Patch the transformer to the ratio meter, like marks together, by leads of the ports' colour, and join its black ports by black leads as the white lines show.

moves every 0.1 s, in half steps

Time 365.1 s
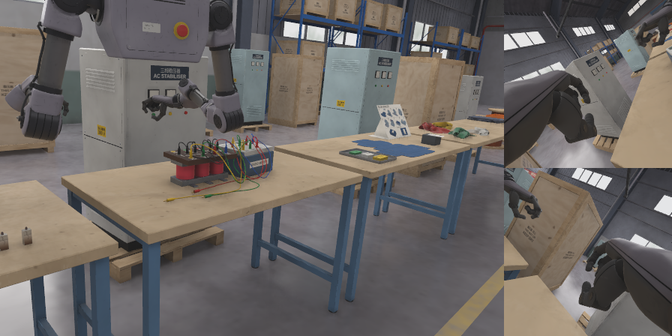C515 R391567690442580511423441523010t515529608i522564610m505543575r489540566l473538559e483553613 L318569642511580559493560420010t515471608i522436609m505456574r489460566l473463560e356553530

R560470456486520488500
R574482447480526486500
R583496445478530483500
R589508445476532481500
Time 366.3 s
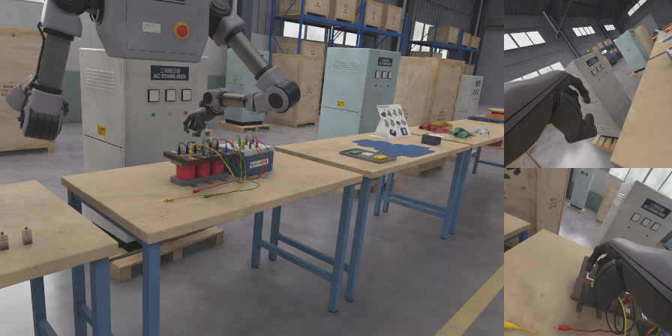C515 R444582657473596493438488577010t515529608i522564610m505543575r489540566l473538559e528526583 L318569642511580559493560420010t515471608i522436609m505456574r489460566l473463560e356553529

R561580468482512487500
R558586474482512487500
R548590478482510487500
R538598488482508490500
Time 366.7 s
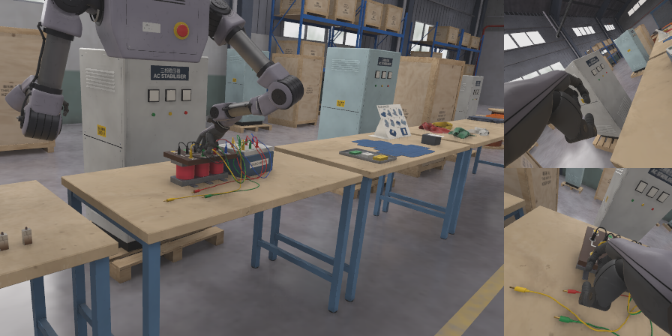C515 R457600650480596482444504583010t515529608i522564610m505543575r489540566l473538559e529525580 L318569642511580559493560420010t515471608i522436609m505456574r489460566l473463560e356553530

R528604495480506494500
R513604504479498504500
R500602514480492511500
R488582522486488517500
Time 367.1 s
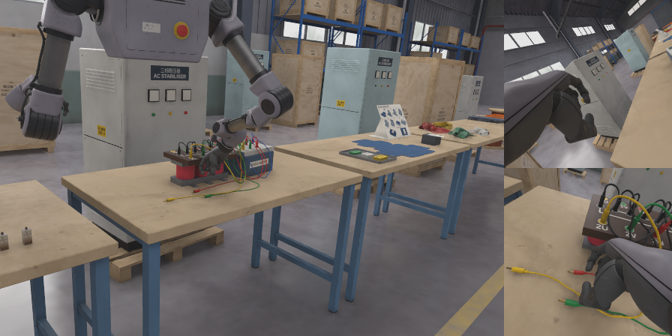C515 R460622650479592467444516581010t515529608i522564610m505543575r489540566l473538559e521534586 L318569642511580559493560420010t515471608i522436609m505456574r489460566l473463560e356553530

R481562524491488520500
R480542522497490517500
R483528517500494511500
R489516508
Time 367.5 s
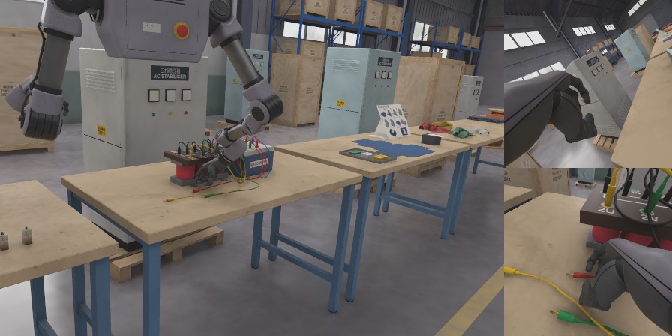C515 R456633654470588462436511576010t515529608i522564610m505543575r489540566l473538559e515540596 L318569642511580559493560420010t515471608i522436609m505456574r489460566l473463560e356553530

R497506503499500501500
hold
hold
R486514500
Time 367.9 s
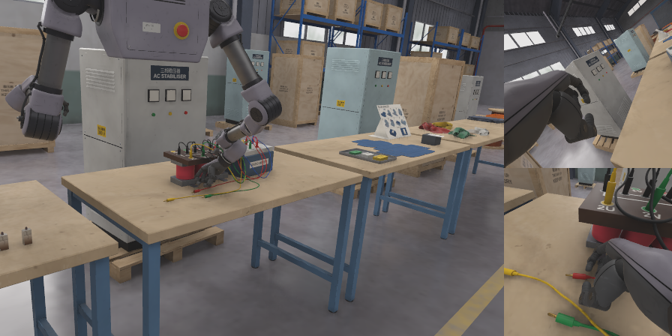C515 R455633655470587462436511576010t515529608i522564610m505543575r489540566l473538559e514541597 L318569642511580559493560420010t515471608i522436609m505456574r489460566l473463560e356553530

R472530500
R473534501
R489528503
R499516501
